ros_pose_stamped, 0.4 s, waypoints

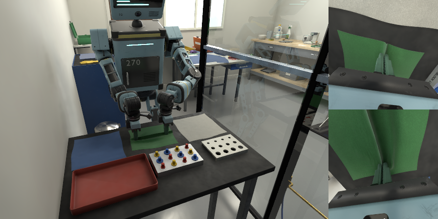R 516 -118 13, 0 0 -100, 100 3 0, 2. L 510 59 13, 0 0 -100, 100 4 0, 2. Base. Camera 1409 -188 629, -86 23 -45, 26 96 -2
right_pose: {position: {x: 0.5163, y: -0.1179, z: 0.0134}, orientation: {x: -0.697, y: -0.717, z: 0.002, w: 0.000}}
right_gripper: {position: 0.0022}
left_pose: {position: {x: 0.5103, y: 0.0588, z: 0.0134}, orientation: {x: -0.694, y: -0.720, z: 0.000, w: 0.001}}
left_gripper: {position: 0.0021}
base: {forward: 0.0000, left: 0.0000, turn_left: 0.000}

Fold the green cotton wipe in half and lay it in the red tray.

right_pose: {position: {x: 0.5154, y: -0.1187, z: 0.0154}, orientation: {x: -0.697, y: -0.717, z: -0.006, w: -0.003}}
right_gripper: {position: 0.0030}
left_pose: {position: {x: 0.5098, y: 0.0597, z: 0.0159}, orientation: {x: -0.692, y: -0.722, z: -0.006, w: -0.003}}
left_gripper: {position: 0.0030}
base: {forward: 0.0007, left: -0.0002, turn_left: 0.000}
